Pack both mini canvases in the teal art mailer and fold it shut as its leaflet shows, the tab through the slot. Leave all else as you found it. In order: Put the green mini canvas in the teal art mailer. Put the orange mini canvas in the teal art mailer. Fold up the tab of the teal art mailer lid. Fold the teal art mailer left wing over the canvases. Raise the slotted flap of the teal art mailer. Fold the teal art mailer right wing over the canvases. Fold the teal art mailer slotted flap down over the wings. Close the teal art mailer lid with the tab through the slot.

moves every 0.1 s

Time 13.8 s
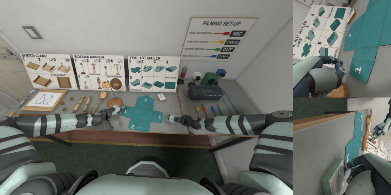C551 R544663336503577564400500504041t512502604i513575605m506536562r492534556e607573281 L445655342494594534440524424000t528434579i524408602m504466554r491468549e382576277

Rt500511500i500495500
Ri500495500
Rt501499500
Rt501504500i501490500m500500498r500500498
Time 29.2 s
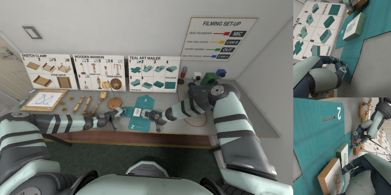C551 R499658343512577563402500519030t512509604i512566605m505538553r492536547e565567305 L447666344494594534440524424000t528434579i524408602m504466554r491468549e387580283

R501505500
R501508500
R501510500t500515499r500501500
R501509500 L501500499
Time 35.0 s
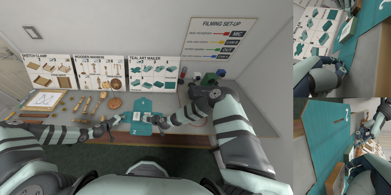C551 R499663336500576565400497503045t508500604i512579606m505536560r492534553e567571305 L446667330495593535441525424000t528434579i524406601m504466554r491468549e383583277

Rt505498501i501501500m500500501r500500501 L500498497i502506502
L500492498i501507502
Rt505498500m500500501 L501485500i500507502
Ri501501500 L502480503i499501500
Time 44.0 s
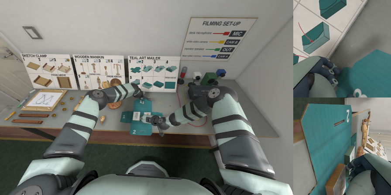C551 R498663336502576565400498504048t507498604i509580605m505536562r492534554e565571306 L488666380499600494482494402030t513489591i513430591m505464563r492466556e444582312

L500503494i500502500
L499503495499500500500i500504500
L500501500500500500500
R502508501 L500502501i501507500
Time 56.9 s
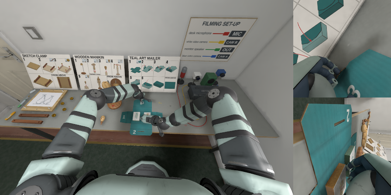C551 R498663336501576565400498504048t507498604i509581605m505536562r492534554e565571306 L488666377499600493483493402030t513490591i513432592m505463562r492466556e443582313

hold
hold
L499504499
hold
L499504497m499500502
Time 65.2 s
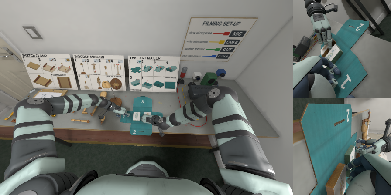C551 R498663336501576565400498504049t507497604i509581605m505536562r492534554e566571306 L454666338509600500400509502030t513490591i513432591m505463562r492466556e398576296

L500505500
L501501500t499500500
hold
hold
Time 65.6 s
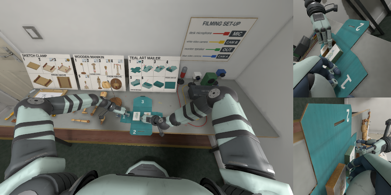C551 R498663336501576565400498504049t507497604i509581605m505536562r492534554e566571306 L454666339508600500400508502030t513490591i513432591m505463562r492466556e398576296

L500501499
hold
L500501500
L501501500
L503501500
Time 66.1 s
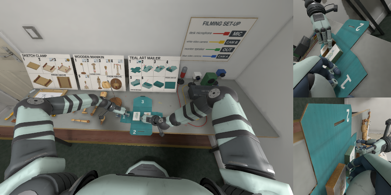C551 R498663336501576565400498504049t507497604i509581605m505536562r492534554e566571306 L454666338509600500400509502030t512490591i513432591m505463562r492466556e398576296

L504501499
L505502500
L505502500
L505502500
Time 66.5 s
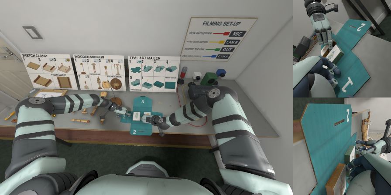C551 R498663336501576565400498504049t507497604i509581605m505536562r492534554e566571306 L455666338509600500400509502030t512490591i513432591m505463562r492466556e399576297

L505502499
L500501500
Lt501499500
Lt501499500
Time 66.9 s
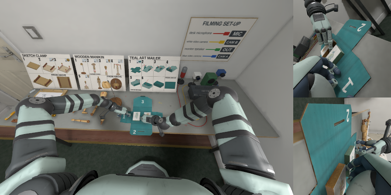C551 R498663336501576565400498504049t507497604i509581605m505536562r492534554e566571306 L456666338508600500400508502030t513490591i513432591m505463562r492466556e399576297

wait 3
L501503499
L501504499
L503503499
L504503499t500499499
L504501499
L504500499
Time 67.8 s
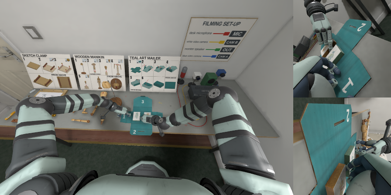C551 R498663336501576565400498504049t507497604i509581605m505536562r492534554e566571306 L456666338508600500400508502030t512490591i513432591m505463562r492466556e399576297

L504498500
L504495500
L504493499
L505492499t500498499
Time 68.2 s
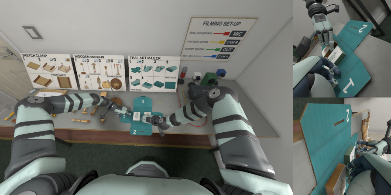C551 R498663336501576565400498504049t507497604i509581605m505536562r492534554e566571306 L456664338508600499400508502031t513491591i513432591m505463562r492466556e399574296

L506492499
L507492499
L509491500t501497499
L511491500
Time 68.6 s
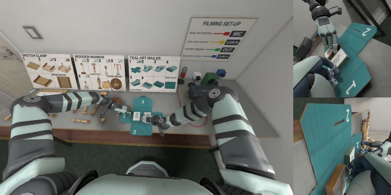C551 R499663336501576565400498504049t507497604i509581605m505536562r492534554e566571306 L457660338508600500400508502031t513491591i513432591m505463562r492466556e399572296

L513492499
L512494498t500496498
L512495499
L512497499t500498499
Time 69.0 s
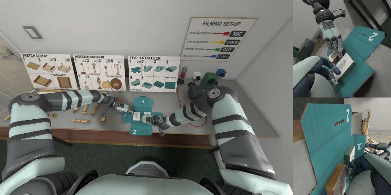C551 R498663336501576565400498504049t507497604i509581605m505536562r492534554e566571306 L461657338508600500400508502028t513488590i513432591m505463562r492466556e399570297

L512499499
L510501499t500501500
L507502499t500502500
L503502500
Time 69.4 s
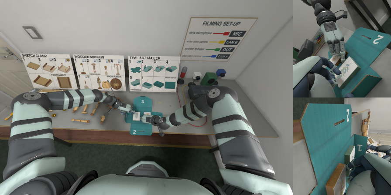C551 R498663336501576565400498504049t507497604i509581605m505536562r492534554e566571306 L464656338508600500400508502027t513487590i513432591m505463562r492466556e400570298

Lt500502500
Lt500502500
hold
hold
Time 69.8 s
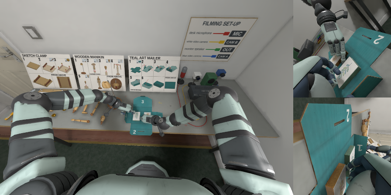C551 R498663336501576565400498504049t507497604i509581605m505536562r492534554e566571306 L465656338509600500400509502030t513490591i513432591m505463562r492466556e400570298

Lt500501500
hold
L498502500
L493503500
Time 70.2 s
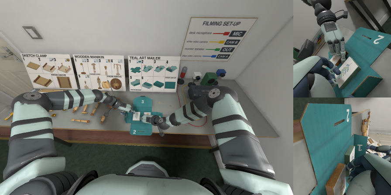C551 R498663336501576565400498504049t507497604i509581605m505536562r492534554e566571306 L465656338509600500400509502030t513490591i513432591m505463562r492466556e400570298

L489505500
L488506500
L487505500
L486500500
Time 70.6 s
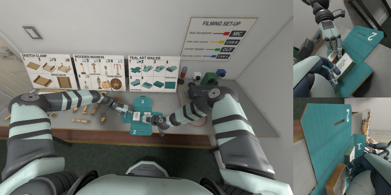C551 R498663336501576565400498504049t507497604i509581605m505536562r492534554e566571306 L459658338509600499400509502030t513490591i513432591m505463562r492466556e398571296

L488498501t500499500
L494499500
R502508500
hold
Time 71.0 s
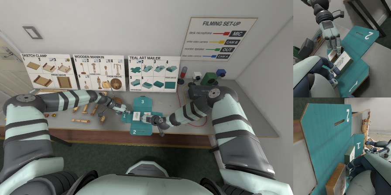C551 R498663336501576565400498504049t507497604i509581605m505536562r492534554e566571306 L456657338509600500400509502029t513490591i513432591m505463562r492466556e397570295

hold
L502504504500496499500t500503502i500497502
L503508509500492497500t500507506i500494506
L503510510500491497500t500507507i500495507
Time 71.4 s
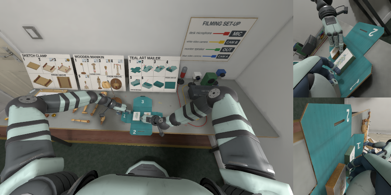C551 R498663336501576565400498504049t507497604i509581605m505536562r492534554e566571306 L456658340511599500401511497034t513493593i513428594m505463562r492466556e397572295

L504509509501491497500i500495505
L512504506501494499500t500502502
L519498504500497501500e507502505
L525495502500499503500
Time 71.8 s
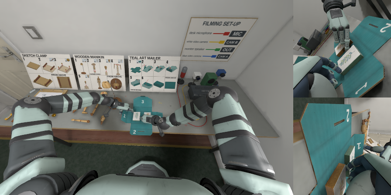C551 R498663336501576565400498504049t507497604i509581605m505536562r492534554e566571306 L461659343512599502401512488041t513497598i513423599m505463562r492466556e398574296

L525495500499499504500
L520493500500497503500
L516492501500495501500
L514493501500493500500
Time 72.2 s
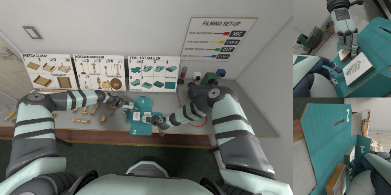C551 R498663336501576565400498504049t507497604i509581605m505536562r492534554e566571306 L470656343508600501402508482042t513498598i513423599m505463562r492466556e401573298

L515493502500492500500
L515494503500489500500
L516495503500487500500
L515497503500486500500
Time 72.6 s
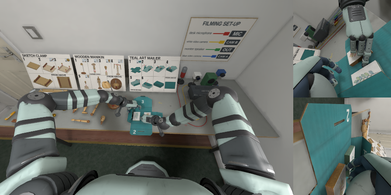C551 R498663336501576565400498504049t507497604i509581605m505536562r492534554e566571306 L476653345508600503406508466042t513498598i513423599m505463562r492466556e402572299

L514498503500486500500t500499501
L513497503500488500500
L512497502500490500500t500499500
L509499502500494501500
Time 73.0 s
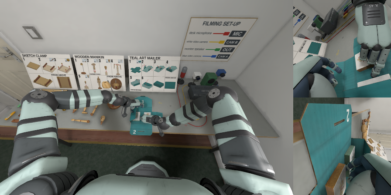C551 R498663336501576565400498504049t507497604i509581605m505536562r492534554e566571306 L481651346507600504413508451042t512498599i513423599m505463562r492466556e404571301

L505503501498498504500
L503508501496500508500t500499500
L504513501494500511500e524496513
L504514501492500514500e531496515
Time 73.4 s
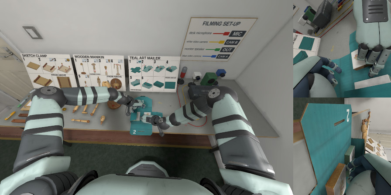C551 R498663336501576565400498504049t507497604i509581605m505536562r492534554e566571306 L482654346497600498413497450041t513497599i513423599m505463562r492466556e411570305

L502513500491500516500
L501511500491500517500
L500509500491500517500t500501500
L500506500492500516500
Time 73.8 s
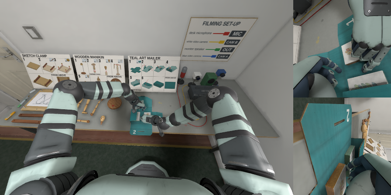C551 R498663336501576565400498504049t507497604i509581605m505536562r492534554e565571306 L482658346471594483418466453041t512497599i513423599m505463562r492466556e427568310

L500505500492500515500
L500504499493500512500t501501500
L500504499495500509500
L500503500497500505500
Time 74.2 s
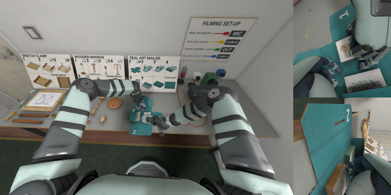C551 R498663336501576565400498504049t507498604i509582605m505536562r492534554e565571306 L481659345456586475425450457043t512498599i513423599m505463562r492466556e440567312

hold
Lt501499500
Li499500500
hold
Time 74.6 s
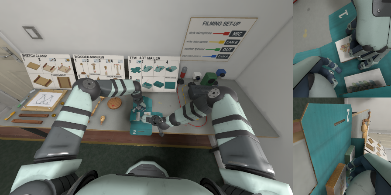C551 R498663336501576565400498504049t507498604i509582605m505536562r492534554e565571306 L481659345456586475425449457042t513498599i513424599m505463562r492466556e442567312

L499504500
L499505499t501499499
L499506499
L499507499
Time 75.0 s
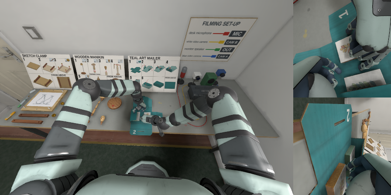C551 R498663336501576565400498504049t507498604i509582605m505536562r492534554e565571306 L482659346456586475425450457041t513498598i512425599m505463562r492466556e442567312

hold
Lt499500501i500497501
Li501496501
R502509500 Li501495501
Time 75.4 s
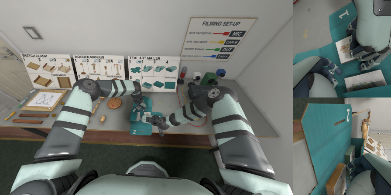C551 R498663336501576565400498504049t507498604i509582605m505536562r492534554e565571306 L482660346457587475425450457041t514498598i512427599m505463562r492466556e442568313

R500501500500500500500 Lt499499500i501494501
R500496498499500499500 L497507499t499498500
R500491494 Li500493501
R495488482 L497507497i500491501
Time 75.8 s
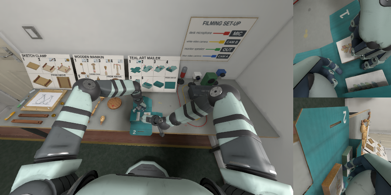C551 R498661334502577564400499504048t512498605i513581605m505536562r492534554e565568305 L482660346457587475425450457039t513498599i513428599m505463562r492466556e442567312

R490488469t501499500i500501500m500500501r500499502 Lt498499500i499490501
R486491462500499500500 Li499489501
R486494460r500500501e491501501 Li499488500
R486496459500499500500e491505502
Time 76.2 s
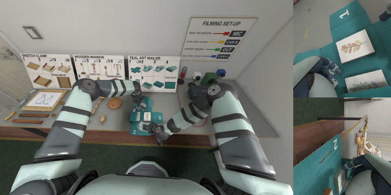C551 R493657318501577564400499503050t513497605i513582605m505536563r492534556e562566306 L482660346457587475425451457039t512497599i513427599m505463562r492466556e442567312

R487497460 L497508498t500500499i500487500
R489502464
R491509469 Li499486500
R496514477e489521502 Li499485500
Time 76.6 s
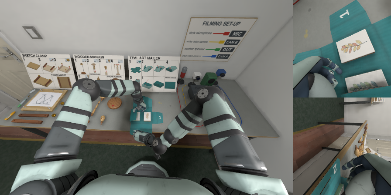C551 R488658304501577564400499503050t513497605i513582605m505536563r492534555e556572307 L482660346457587475424451457040t512498598i513427599m505463562r492466556e442568312

R499515484e492520501
R501512491 Lt501499500i499484499
Li499483499
hold
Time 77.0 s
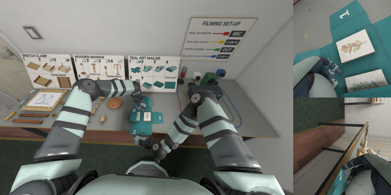C551 R488661301501577564400499503050t513497605i513582605m505536563r492534555e553578307 L482660346457587475424451457040t512497598i513427599m505463562r492466556e442568312

L497507497i499482498
Li498481498
L498507498t501500501
Lt501501501i498482498
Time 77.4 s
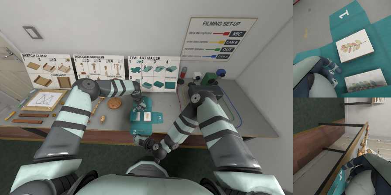C551 R488661301501577564400499503050t513497605i513582605m505536563r492534555e553578307 L482659346457587475424451457040t512497598i513425599m505463562r492466556e442567312

Li498481498
hold
R500502500
R500503500 Lt500499500i498481497
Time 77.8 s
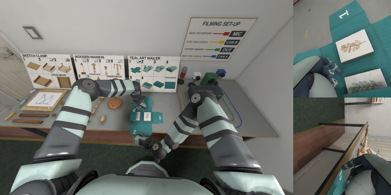C551 R488661301501577564400499503050t513497605i513582605m505536563r492534555e553578307 L482659346457587475424450457041t513498599i513425599m505463562r492466556e442567313

hold
L499507499t499500500i498480497
Lt499500500
hold
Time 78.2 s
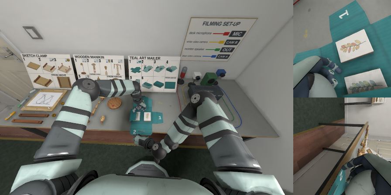C551 R488662301501577564400499503050t513497605i513582605m505536563r492534555e553578307 L482659346457587475424450457042t512498599i513425599m505463562r492466556e442567313

L499507499
Rt500499500i500501500
Rt500497499i500504499 Li499480497
Rt500494499i500506499
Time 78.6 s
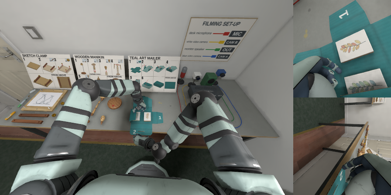C551 R488662301501577564400499503052t513496604i512583605m505536563r492534555e553578307 L482659346457587475424450457042t512498599i513425599m505463562r492466556e442567313

Rt500494499i500506499 Li499479496
hold
Lt499499499
hold
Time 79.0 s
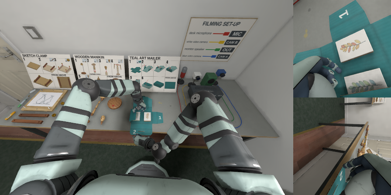C551 R488662301501577564400499503060t513490603i512588604m505536563r492534555e553578307 L482659346457587475425450457042t512498598i513424599m505463562r492466556e442567313

hold
R501508500500499501500 Lt500499500
R501515501
R501518502 L500507499
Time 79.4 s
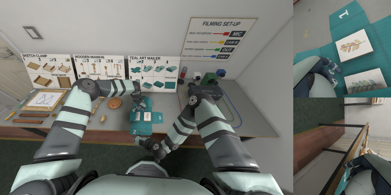C551 R488665302500577564400498502060t513490603i513587604m505536563r492534555e551580307 L482659346457587475425450457041t511497598i513424599m505463562r492466556e442567313

R501516504 L500506499
R502510510 Lt501500501
R501501514e511493501 Li498480496
R501489511501500500500
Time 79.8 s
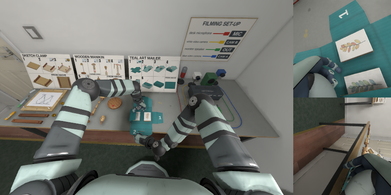C551 R488667306500576565400498502060t513490603i513587604m505536563r492534555e552582307 L482659346457587475425450457042t512498599i513423599m505463562r492466556e442567312

R501479507
R501475507501500500500
R501476510501500500500t499500500
R501479514502500500500i500503499
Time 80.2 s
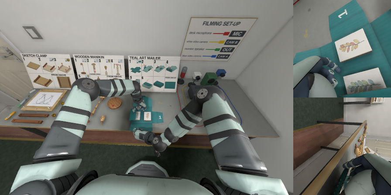C551 R488657309500575566400498502060t514489603i513587604m505536563r492534555e556571307 L482659346457587475425450457042t512498599i512422599m505463562r492466556e442567313

R501481517502500500500t498500500e509477496 L500507499i499482497
R502484519503500500500e510480497
R502487520503500500500e508482497 Lt500500499
R501491521503500500500t498501500e505486497
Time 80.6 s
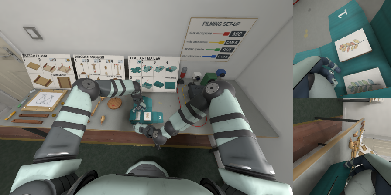C551 R489650317500572569400498502061t514489603i513590604m505536563r492534555e559564306 L482659346457587475425450457043t512498599i512422599m505463562r492466556e442567313

R501494522503500500500 Li499483498
R501497520502500500500
R501500519t497501500i500499500
R500503516501500500500 Li499484498
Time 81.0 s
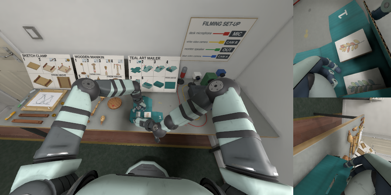C551 R489648326500571571400498502061t513489603i513589604m505536563r492534555e560561306 L482659346457587475425450457043t512498598i512422599m505463562r492466556e442567312

R501505513
R501506510 Lt501499501
R501508508t498502501 Li500485498
R500510506i500499501
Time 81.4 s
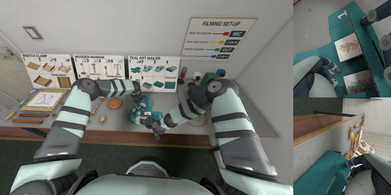C551 R489649329500570571400498502062t512488603i513589603m505536563r492534555e560562306 L482659346457587475425450457042t512498599i512422599m505463562r492466556e442567313

R500511505t499503501
R501511503 Li500486498
R501511502i501500500
R501510500t502503501 Li501486498
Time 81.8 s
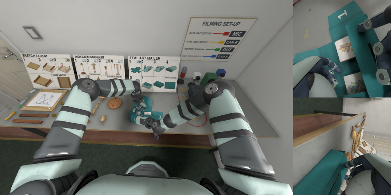C551 R489652330500570571400498502061t509489603i512589604m505536563r492534555e559564306 L482659346457587475425450457042t513497599i512422599m505463562r492466556e442567313

R500509499 Lt501500499
R500507498t504503501 Lt500500499i501486498
R500504497
R500499492t505503501i502499500 Li500487498
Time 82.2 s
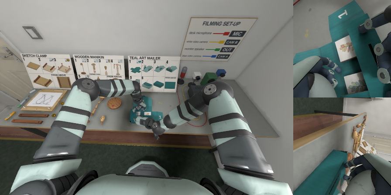C551 R489654330500570571400498502061t509489603i512590603m505536563r492534555e559566306 L482659346457587475425451457042t513497598i513423599m505463562r492466556e442567312

R500494486t506503501i503499500e505494499
R500494480499500500500t506503501 Li500487499
R500496476498500500500i502499501
R500501470497500500500t505502500i501497501
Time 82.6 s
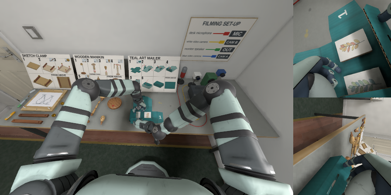C551 R489651321501571570400498502059t515491603i514589604m505536563r492534555e559564306 L482659346457587475425450457042t513497598i513423599m505463562r492466556e442567312

R500505468496500500500i499499501 L499507498t500500501
R500505478t499499500i498501500
R500502491t498497500
Rt497498500 Li500488500
